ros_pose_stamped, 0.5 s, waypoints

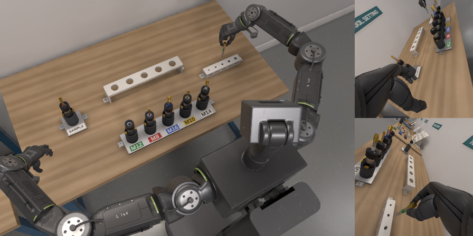R 608 -317 203, 0 -1 -100, 46 89 0, 1, tips 13 30 105, 13 50 106, 6 37 55, -8 35 49, -18 34 45. L 444 564 202, 0 0 -100, -70 71 0, 51, tips 13 -8 105, 20 -71 105, 5 -71 106, -8 -34 56, -18 -33 50. Base. Camera -79 367 1284, 38 -26 -89, -48 -87 5
right_pose: {position: {x: 0.6076, y: -0.3170, z: 0.2031}, orientation: {x: 0.235, y: 0.972, z: -0.002, w: 0.003}}
right_gripper: {position: 0.0010}
right_thumb: {thumb_x: 0.0128, thumb_y: 0.0298, thumb_z: 0.1049}
right_index: {index_x: 0.0134, index_y: 0.0497, index_z: 0.1059}
right_middle: {middle_x: 0.0057, middle_y: 0.0372, middle_z: 0.0554}
right_ring: {ring_x: -0.0084, ring_y: 0.0352, ring_z: 0.0490}
right_little: {little_x: -0.0181, little_y: 0.0340, little_z: 0.0446}
left_pose: {position: {x: 0.4440, y: 0.5636, z: 0.2021}, orientation: {x: 0.381, y: -0.925, z: 0.001, w: 0.000}}
left_gripper: {position: 0.0511}
left_thumb: {thumb_x: 0.0129, thumb_y: -0.0076, thumb_z: 0.1049}
left_index: {index_x: 0.0201, index_y: -0.0711, index_z: 0.1054}
left_middle: {middle_x: 0.0047, middle_y: -0.0714, middle_z: 0.1059}
left_ring: {ring_x: -0.0081, ring_y: -0.0338, ring_z: 0.0556}
left_little: {little_x: -0.0179, little_y: -0.0329, little_z: 0.0498}
base: {forward: 0.0000, left: 0.0000, turn_left: 0.000}

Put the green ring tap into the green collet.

right_pose: {position: {x: 0.5770, y: -0.1986, z: 0.2755}, orientation: {x: 0.177, y: 0.984, z: -0.002, w: 0.000}}
right_gripper: {position: 0.0000}
right_thumb: {thumb_x: 0.0140, thumb_y: 0.0403, thumb_z: 0.1016}
right_index: {index_x: 0.0153, index_y: 0.0397, index_z: 0.1026}
right_middle: {middle_x: 0.0057, middle_y: 0.0373, middle_z: 0.0538}
right_ring: {ring_x: -0.0085, ring_y: 0.0358, ring_z: 0.0476}
right_little: {little_x: -0.0179, little_y: 0.0346, little_z: 0.0441}
left_pose: {position: {x: 0.4441, y: 0.5637, z: 0.2020}, orientation: {x: 0.381, y: -0.925, z: 0.001, w: 0.000}}
left_gripper: {position: 0.0513}
left_thumb: {thumb_x: 0.0126, thumb_y: -0.0071, thumb_z: 0.1049}
left_index: {index_x: 0.0201, index_y: -0.0710, index_z: 0.1054}
left_middle: {middle_x: 0.0047, middle_y: -0.0716, middle_z: 0.1059}
left_ring: {ring_x: -0.0081, ring_y: -0.0338, ring_z: 0.0557}
left_little: {little_x: -0.0177, little_y: -0.0330, little_z: 0.0493}
base: {forward: 0.0001, left: 0.0000, turn_left: 0.000}
